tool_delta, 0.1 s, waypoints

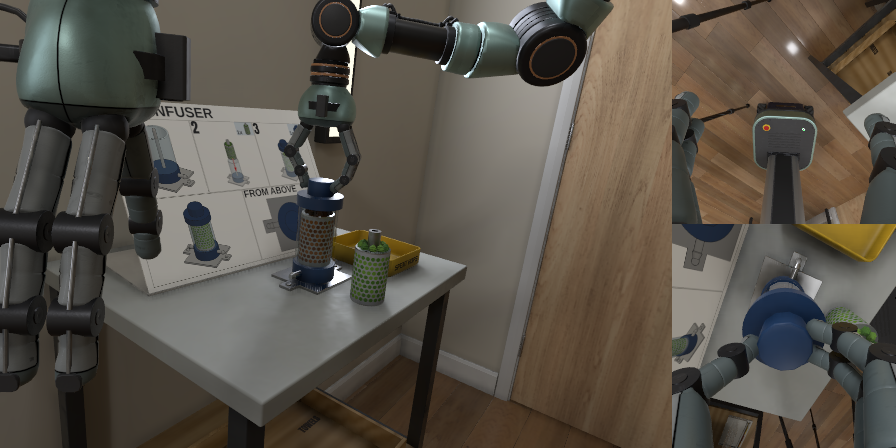R -12 128 714, 1 100 0, 98 -1 -19, 34, tips 0 -26 145, 12 25 146, -12 25 146. L -117 109 235, 0 100 0, -12 0 99, 126, tips 0 75 145, 12 -74 147, -12 -74 147. Base. Camera 297, 3 27 96, 100 -9 0

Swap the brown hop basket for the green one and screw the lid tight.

R495500481500500501486t500527489i500479493m500478493 L500500500500500500500 B500500500
